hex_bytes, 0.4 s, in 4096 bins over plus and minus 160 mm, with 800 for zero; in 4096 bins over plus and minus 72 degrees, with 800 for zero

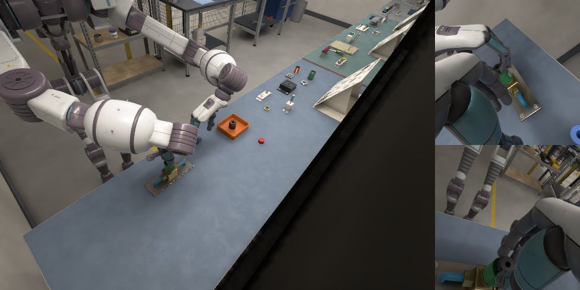R -131 678 508, 0 100 0, -46 -1 89, 19, tips 21 37 153, 34 76 155, 9 77 155. L -2 639 632, 1 100 -1, 73 0 68, 52, tips 21 -22 153, 30 -94 155, 6 -94 155. Camera 804, 7 75 66, 100 -9 0

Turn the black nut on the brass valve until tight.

8077FE7FA80880AC79FA780984D7EC7F77DE7F77FF7D97F47FF7FC800800800800900800800800800800800800800800
